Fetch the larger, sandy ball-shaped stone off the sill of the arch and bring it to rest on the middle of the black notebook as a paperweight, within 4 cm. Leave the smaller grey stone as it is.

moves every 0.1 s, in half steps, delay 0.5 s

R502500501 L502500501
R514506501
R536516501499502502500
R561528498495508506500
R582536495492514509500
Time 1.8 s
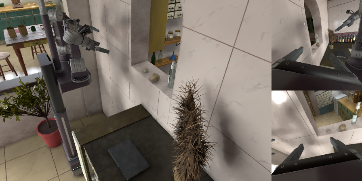C536 R447641573560553560564514424110e390610593 L414653665579510440441535428110e343609657

R593540494490520512500
R597540492489522514500
R599540493489524514500
R599538493487524513500
R597538492487524513500
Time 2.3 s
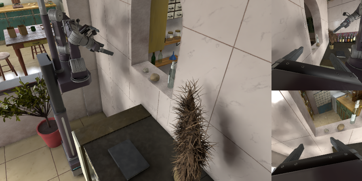C536 R456646573560556557561514422110e389609592 L414653665579510440441535428110e343609657

R599538490487524513500
R599538490488524511500
R597538492488522511500
R596542494487522513500
R596544494487524513500
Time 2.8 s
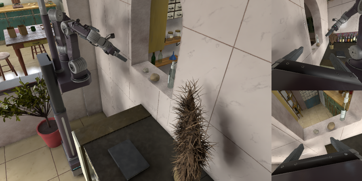C536 R482657571560569539543513411110e391609585 L414653665579510440441535428110e343609657

R593546494487524513500
R590550494488522511500
R582554495490518510500
R572554497493514505500
R555550499496508502500
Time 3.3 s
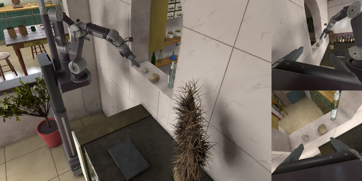C536 R508668569556581519523507403110e407610577 L414653665579510440441535428110e343609657

R538542501
R521526499
R506510499
hold
hold
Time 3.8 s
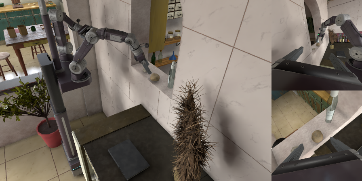C536 R529682568550587504508500400110e431620576 L414653665579511440441535428110e343609657

R499498502
hold
R502502501
R510516500
R520534501
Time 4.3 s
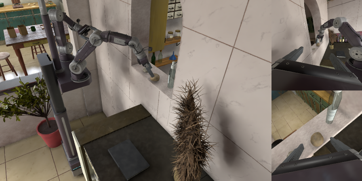C536 R534687568550587503507500400110e437624576 L414653665579510440441535428110e343609657

R526544503
R526548503
R524544502
R520536501
R514524501
R509514502
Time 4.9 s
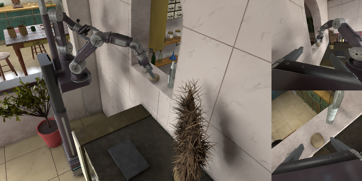C536 R536691568550587503507500400110e440626575 L414653665579510440441535428110e343609657

R502506501
hold
hold
R497498500500500500460
R497498500500500500460
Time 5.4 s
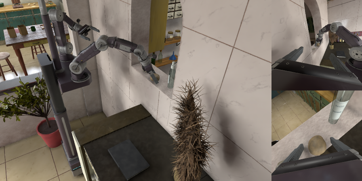C536 R543702568550587503507500400110e446633575 L414653665579511440441535428110e343609657

R499498502500500500460
R499498502500500500460
R496498502500500500460
R497496500500500500460
R497496500500500500490
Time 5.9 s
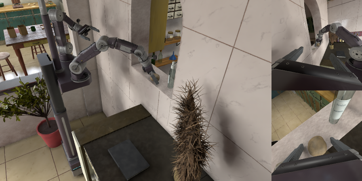C536 R543703568550587503507500400105e447633575 L414653665579510440441535428110e343609657

R497496500500500500490
R496496502500500500490
hold
hold
hold
hold
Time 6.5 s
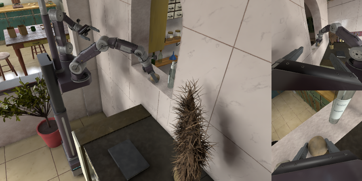C536 R543704568549587504507500400067e447634575 L414653665579511440441535428110e343609658

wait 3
R495494503
hold
hold
R494494501
hold
R496490499
R493476496
R486460489
R477444471
R467440449
R457448426498504499500
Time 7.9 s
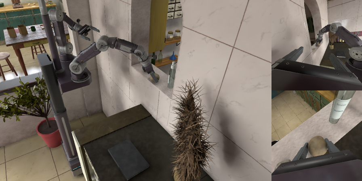C536 R543703568549587504507500400067e447633575 L414653665579511440440535428110e343609657

R452464411500510500500
R449476401500516500500
R449486398500520500500
R452492398498524499500
R453498399497524500500
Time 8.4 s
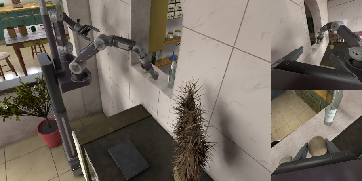C536 R539693562550587504507500400067e443629572 L414653665579510440440535428110e343609658

R453502399497524500500
R453504399500524500500
R455508398500524500500
R455514398497524500500
R455518398497526500500
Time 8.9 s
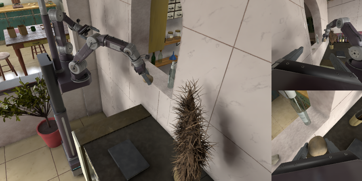C536 R527688536550586497492501400067e434625564 L414653665579511440440535428110e343609658

R456520399498526499500
R458524400498524499500
R458528403498524499500
R460534404497524500500
R460538404497524500500
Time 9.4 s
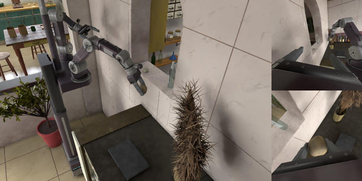C536 R515691508548586486471500404067e431626555 L414653665579511440440535428110e343609658

R463544407498524499500
R464552411498524499500
R468562416498524499500
R471570425497520500500
R477576440497514500500
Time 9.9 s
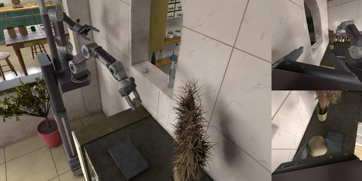C536 R505699480544586475450500413067e430633544 L414653665579510440440535428110e343609658

R483574455500508500500
R490564471
R494550485
R498524499497500500500
hold
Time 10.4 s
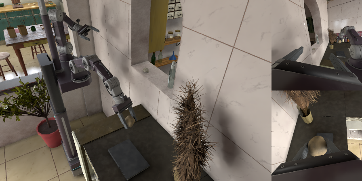C536 R496712458539586467435501424067e432649531 L414653665579511440440535428110e343609658

R499494507 L498500506
hold
hold
hold
R502498504
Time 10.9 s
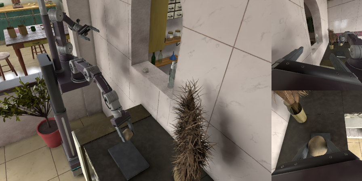C536 R493730448537586465431500428067e432662525 L414653665579511440441535428110e343609658

hold
R501496506
R499496504
hold
hold
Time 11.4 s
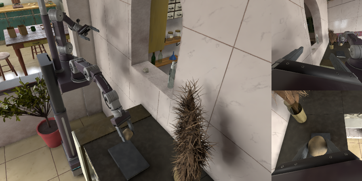C536 R493730449537586464431500428067e432662525 L414653665579510440441535428110e343609658

R497500503 L500504503
R499510504e500518500 L499514504e500516497
R499524504e500532500 L499528504e498532496
R499538504e500544500 L499540504e498542496
R499546504e501548498 L500550503e500542503
R499550504e501550498 L497554503e501542506
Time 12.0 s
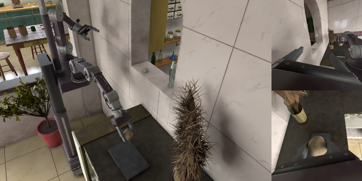C536 R494730449537586464431500428067e433662525 L414653665579510440441535428110e343609658

R499542504e500546500 L497546503e500542500
R497536503e500544500 L499540504e500542497
R497536503e498544499 L499540504e498542496
R497540503e500546500 L499544504e498542499
R499538504e500544500 L499542504e500542497
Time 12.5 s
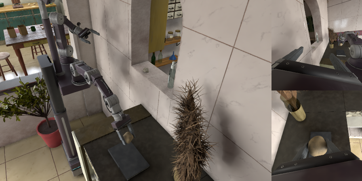C536 R494739449537586464431500428067e433670525 L414662665579510440441535428110e344617659

R499538504e500544500 L500542503e500542497
R499536504e500544500 L500540503e498542496
R497536503e500544500 L497540503e498542496
R497536503e500542500 L497540503e498542496
R497530503e500540500 L499534504e496542492
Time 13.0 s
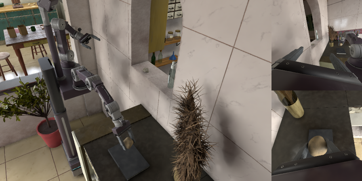C536 R494751449537586464431500428067e433682525 L414674665579510440441535428110e344628659

R499518504e500532500 L499522504e496536489
hold
hold
hold
hold
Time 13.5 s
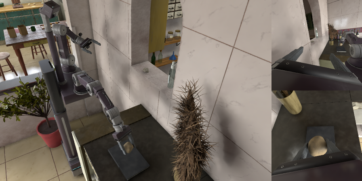C536 R494762449537586464431500428067e433693525 L414685665579510440441535428110e344639659

hold
R499516502
R500534500
R500542500
R500538503
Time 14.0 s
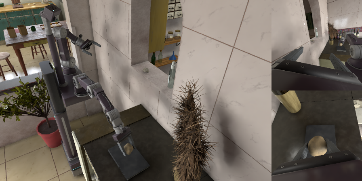C536 R494765449537586464431500428067e433697525 L414688665579510440441535428110e343644658

R499532504
R499524504
R497516503
R497508503
R497502503
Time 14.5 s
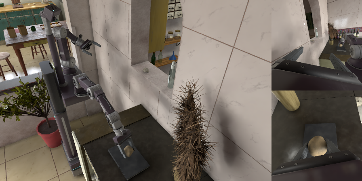C536 R494771448537586464431500428067e433701525 L414688665579510440441535428110e343644658

hold
hold
R500500503500500500524
hold
hold
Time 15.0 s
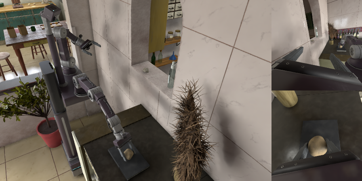C536 R494778448537586464431500428067e433704524 L414688665579510440441535428110e343644658

hold
hold
hold
R495486506500500500519
R486468514
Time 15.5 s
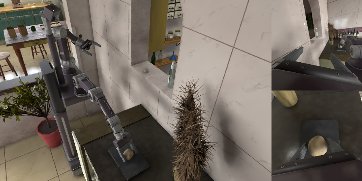C536 R494779448537586464431500428091e433705524 L414688665579510440441535428110e343644658

R477444525
R469420534
R465408536
R465406536
R470416530
R478430523
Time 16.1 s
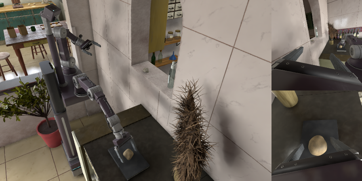C536 R493776449537586464431500428110e433700525 L414688665579511440441535428110e343644658

R486454514
R494478508
hold
hold
L500500503
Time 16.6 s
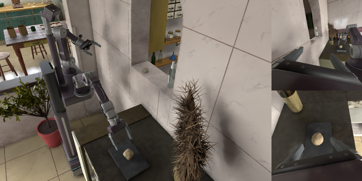C536 R484754458537585464431500428110e426675533 L414688665579510440441535428110e343644658

hold
hold
hold
hold
hold
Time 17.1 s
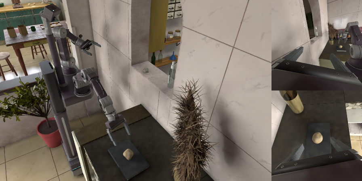C536 R483748459537586464431500428110e424672535 L414688665579510440441535428110e343644658

hold
hold
hold
hold
hold
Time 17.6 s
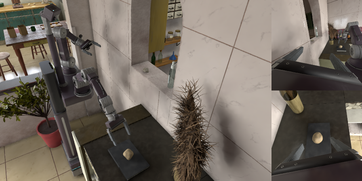C536 R483748459537586465431500428110e424672535 L414688665579510440441535428110e343644658

hold
hold
hold
hold
hold
